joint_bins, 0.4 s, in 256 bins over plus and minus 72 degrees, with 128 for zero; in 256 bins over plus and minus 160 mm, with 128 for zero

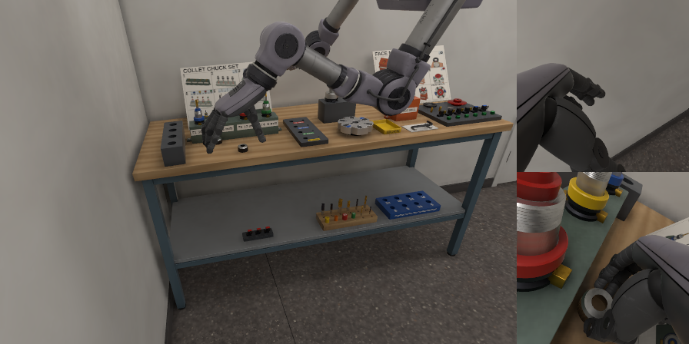R joints 18 29 50 60 -44 -33, 505 -488 843, 0 20 -98, 100 2 0, 36, tips 15 21 125, 23 71 126, 5 71 125, -11 40 64, -27 38 58. L joints 20 -3 102 -3 -85 -1, 569 255 1085, 0 0 -100, -100 0 0, 96, tips 15 12 123, 26 -105 124, 5 -106 125, -16 -106 122, -40 -102 103. Torso joints 635. Base. Camera 612 882 1357, -12 -86 -49, -98 17 -5

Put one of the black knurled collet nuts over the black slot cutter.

127 129 132 128 125 128 53 128 132 127 128 125 127 128 125 127 128 128 126 128 128 126 128 128 128 128 128 128 255 128 128 128 128 128 128 128 128 128 128 128 128 128 128 128 128 128 128 128
